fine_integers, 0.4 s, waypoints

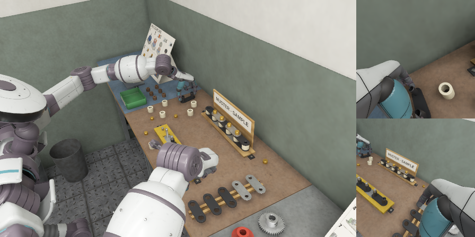R 635 -334 1024, -6 25 -97, 97 26 0, 54, tips 22 7 153, 21 108 155, 9 54 93. L 924 365 880, 0 1 -100, -99 -15 0, 53, tips 22 -7 153, 22 -107 155, 9 -54 93. Base. Camera 391 -887 1693, 28 76 -58, 91 -41 -10
63538,-33399,102418,-17804,-23209,-2385,5364,2154,733,15333,2103,10845,15461,858,5430,9285,92352,36517,88028,-23736,20487,10,5281,2158,-734,15338,2158,-10677,15459,863,-5433,9295,0,0,0

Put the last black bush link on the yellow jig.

63554,-33380,102434,-17804,-23208,-2384,5348,2170,725,15338,2100,10840,15464,860,5452,9274,92151,36348,88572,-23599,20645,16,3601,2158,-1734,15336,2235,-9622,15452,863,-5333,8895,2,-14,0
